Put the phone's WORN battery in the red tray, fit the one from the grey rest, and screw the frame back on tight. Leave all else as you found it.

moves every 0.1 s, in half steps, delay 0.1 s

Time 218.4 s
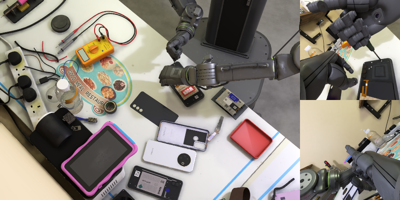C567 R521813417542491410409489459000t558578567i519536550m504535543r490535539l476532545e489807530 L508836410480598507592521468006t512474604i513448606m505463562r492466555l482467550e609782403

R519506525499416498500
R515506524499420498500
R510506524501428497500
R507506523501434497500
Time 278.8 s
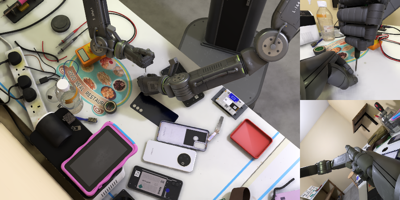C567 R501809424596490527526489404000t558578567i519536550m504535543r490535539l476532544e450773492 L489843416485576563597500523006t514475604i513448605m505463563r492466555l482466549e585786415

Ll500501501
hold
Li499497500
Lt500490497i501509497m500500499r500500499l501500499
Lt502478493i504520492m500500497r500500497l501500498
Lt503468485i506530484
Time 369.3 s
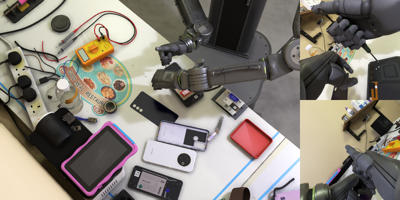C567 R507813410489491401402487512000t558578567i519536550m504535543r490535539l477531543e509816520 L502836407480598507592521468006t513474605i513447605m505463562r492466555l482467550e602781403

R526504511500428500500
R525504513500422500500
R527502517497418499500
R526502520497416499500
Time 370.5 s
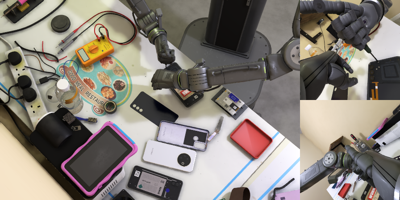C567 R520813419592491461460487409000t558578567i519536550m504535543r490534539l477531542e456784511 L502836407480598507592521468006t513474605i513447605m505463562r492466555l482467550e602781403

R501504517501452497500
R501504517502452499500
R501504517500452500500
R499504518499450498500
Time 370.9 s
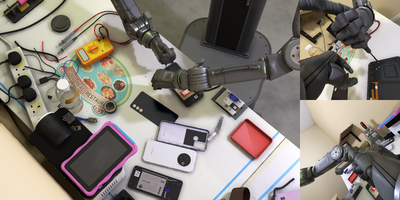C567 R520813423599491488487487402000t558578567i519536550m504535543r490534539l477531542e453779503 L502836407480598507592521468006t513474605i513447605m505463562r492466555l482467550e602781403

R497504519501450497500
R496504517501452497500
R495504515502454499500
R495504515500458500500
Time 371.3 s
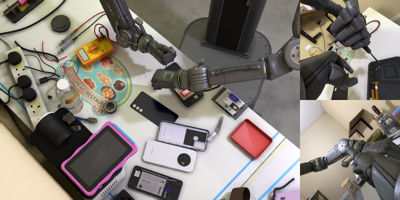C567 R519813427598491516515487402000t558578567i519536550m504535543r490534539l477531542e452777496 L502836407480598507592521468006t513474605i513447605m505463562r492466555l482467550e602781403

R495504513502464499500
R497500508501476497500
R500496504
R502492504
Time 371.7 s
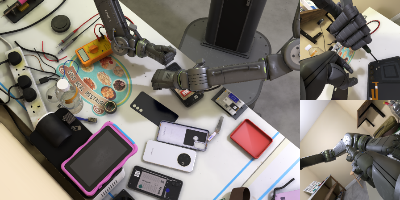C567 R519813429594491534533488406000t558578567i519536550m504535543r490534539l477531542e452777491 L502836407480598507592521468006t513474605i513447605m505463562r492466555l482467550e602781403

R503490501
R503490501500498500500
hold
hold
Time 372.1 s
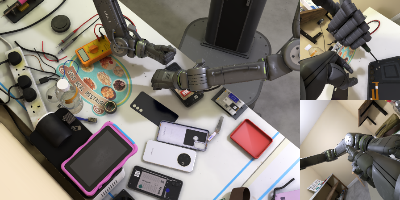C567 R518812429593491535534488407000t558578567i519536550m504535543r490534539l477531542e452776491 L502836407480598507592521468006t513474605i513447605m505463562r492466555l482467550e603781403

hold
R507496486499544498500
R512494471497586499500
R511494463500618500500
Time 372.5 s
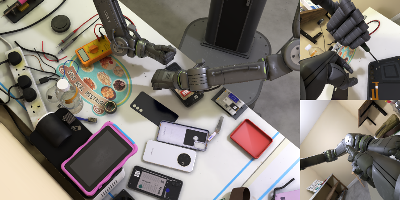C567 R519811427597490523522487403000t558578567i519536550m504535543r490534539l477531542e452777497 L502836406480598507592521468006t513474605i513447605m505463562r492466555l482467550e603781403

R504498464503626501500e535556615
R497502462504628500500
R489504463504628500500
R478506468504630500500e662638601
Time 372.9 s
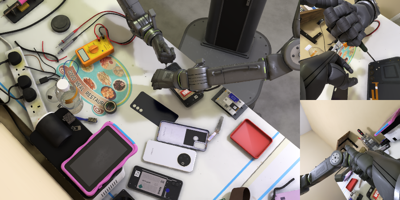C567 R519810417588489453452486414000t558578567i519536550m504535543r490534539l477531542e462790516 L502836407480598507592521468006t513474605i513447605m505463562r492466555l482467550e603781403

R467506473504632500500
R460508478506632498500
R458508483506634498500
R458508492503634497500
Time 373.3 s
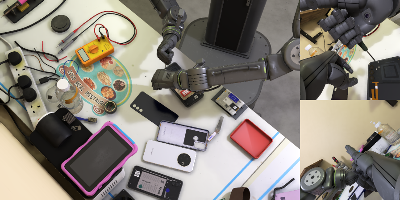C567 R512811411531489406405486470000t558578567i519536550m504535543r490534539l477531542e495812524 L502836407480598507592521468006t513474605i513447605m505463562r492466555l482467550e602781403

R460508497503626497500e693552417
R475506502501590497500
R488504503
R497504503502518499500
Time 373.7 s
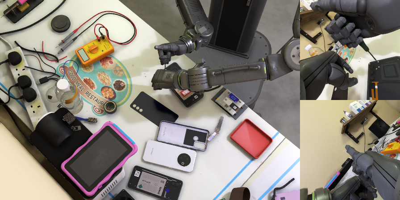C567 R504812410468490406406488533000t558578567i519536550m504535543r490534539l477531542e520818513 L502836406480598507592521468006t513474605i513447605m505463562r492466555l482467550e602781403

hold
R501502502
R501502502e513500501
R500502500e513500501
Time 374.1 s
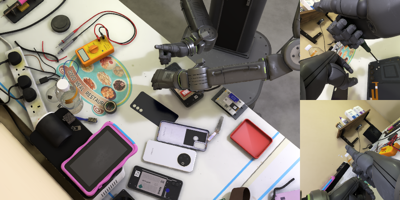C567 R503813410464491407408488537000t558578567i519536550m504535543r490534539l477531542e521818512 L502836407480598507592521468006t513474605i513447605m505463562r492466555l482467550e602781403

R501502502
hold
hold
hold
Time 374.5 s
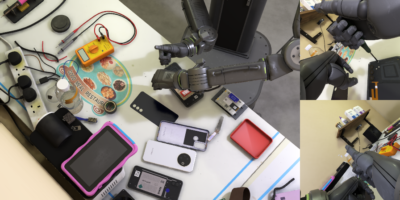C567 R503813410464491407408488537000t558578567i519536550m504535543r490534539l477531542e523818513 L502836406480598507592521468006t513474605i513447605m505463562r492466555l482467550e602781403

R501502502
R502504504500498500500
R505504502498490501500
R507504501498482501500
R512504502498470501500
R514504503500462500500
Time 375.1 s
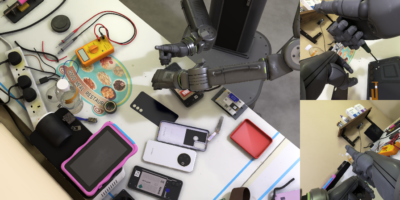C567 R504813410470491405406487531000t558578567i519536550m504535543r490534539l477531542e519818515 L502836407480598507592521468006t513474605i513447605m505463562r492466555l482467550e602781403

R519504503499452498500
R519504505497444499500
R523504508497434499500
R526504511498428501500
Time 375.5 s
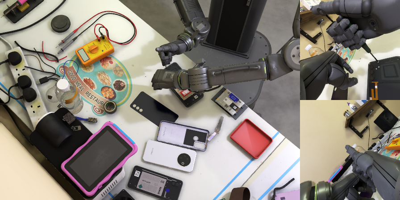C567 R508813410498491400401488503000t558578567i519536550m504535543r490534539l477531543e507815523 L502836407480598507592521468006t513474605i513447605m505463562r492466555l482467550e602781403

R528504514498422501500
R527504517498418501500
R526502520499416498500
R522504521499416498500
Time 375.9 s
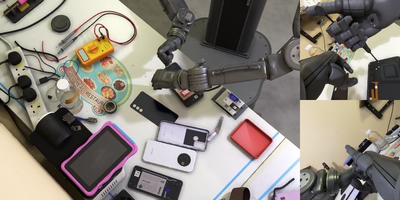C567 R514813412542491410410487459000t558578567i519536550m504535543r490534539l477531543e484806526 L502836407480598507592521468006t513474605i513447605m505463562r492466555l482467550e602781403

R518504523499416498500
R516504523500420500500
R512504523502426499500
R509504522502434499500
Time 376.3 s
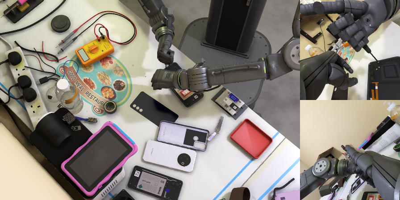C567 R518813416579490439438487422000t558578567i519536550m504535543r490534539l477531542e463792518 L502836407480598507592521468006t513474605i513447605m505463562r492466555l482467550e602781403

R507504521502442499500
R504504520500448500500
R501504519499450498500
R501504519499452498500
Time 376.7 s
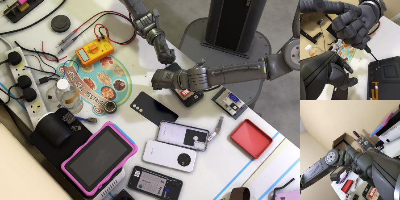C567 R520813420594491468467487406000t558578567i519536550m504535543r490534539l477531542e455783509 L502836407480598507592521468006t513474605i513447605m505463562r492466555l482467550e602781403

R499504518500452500500
R499504518502452499500
R499504518502452499500
R496504517501452497500
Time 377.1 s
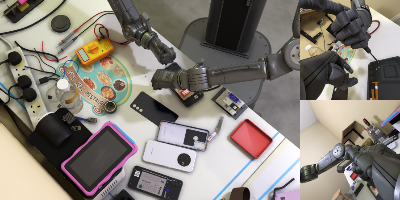C567 R520813424600491495494487401000t558578567i519536550m504535543r490534539l477531542e452779502 L502836407480598507592521468006t513474605i513447605m505463562r492466555l482467550e602781403

R496504517499452498500
R496504517500452500500
R495504515502456499500
R495504513502464499500
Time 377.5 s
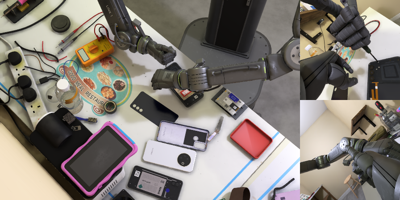C567 R519813428597492522521487403000t558578567i519536550m504535543r490534539l477531542e452777494 L502836407480598507592521468006t513474605i513447605m505463562r492466555l482467550e602781403

R497500508502476499500
R500496506
R502492504
R501490502
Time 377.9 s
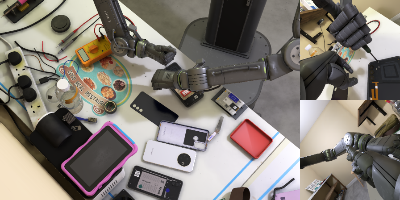C567 R519813429593491535534488407000t558578567i519536550m504535543r490534539l477531542e452777491 L502836407480598507592521468006t513474605i513447605m505463562r492466555l482467550e602781403

R503490501
hold
hold
hold
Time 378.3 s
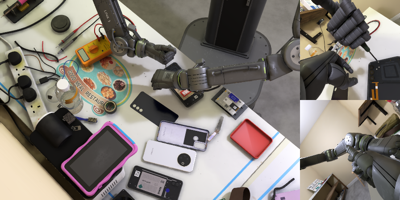C567 R519812429593491535534488407000t558578567i519536550m504535543r490534539l477531542e452776491 L502836407480598507592521468006t513474605i513447605m505463562r492466555l482467550e603781403

R507496491499536498500
R510494478497572499500
R509496470498598501500
R506498467500606500500
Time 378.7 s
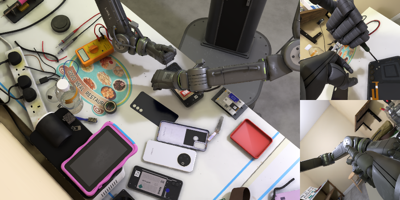C567 R520811426599490511510486401000t558578567i519536550m504535543r490534539l477531542e452778501 L502836406480598507592521468006t513474605i513447605m505463562r492466555l482467550e603781403

R501500465503608501500e544562599
R496502465504610500500e574588599
R491502469504610500500
R484504472502610499500
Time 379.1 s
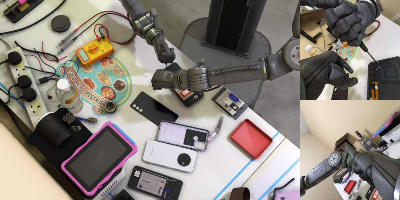C567 R519810417586490451450486415000t558578567i519536550m504535543r490534539l477531542e462791517 L502836407480598507592521468006t513474605i513447605m505463562r492466555l482467550e603781403

R473506477502612499500e671620567
R470510480504606498500
R478510488506578500500
R489508494
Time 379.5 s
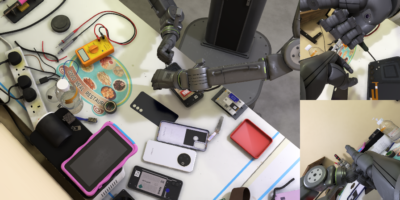C567 R513811412542489410409487460000t558578567i519536550m504535543r490534539l477531542e489808526 L502836407480598507592521468006t513474605i513447605m505463562r492466555l482467550e602781403

R495506498
R500504500
R501504502
R503504501
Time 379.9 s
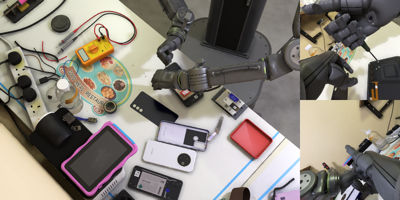C567 R512813411531491405405488471000t558578567i519536550m504535543r490534539l477531542e492810526 L502836407480598507592521468006t513474605i513447605m505463562r492466555l482467550e602781403

hold
hold
hold
R501496502
R501492502
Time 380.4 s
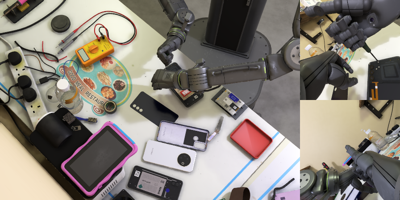C567 R512813411531491405405488471000t558578567i519536550m504535543r490534539l477531542e492810526 L502836407480598507592521468006t513474605i513447605m505463562r492466555l482467550e602781403

R501492502498500501500
R503492501
hold
hold
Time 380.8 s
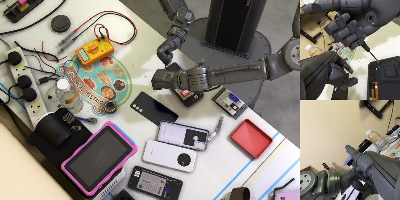C567 R512812411531491405405487471000t558578567i519536550m504535543r490534539l477531542e492810526 L502836407480598507592521468006t513474605i513447605m505463562r492466555l482467550e602781403

R503500501
R501502502
R501504502
R501504502
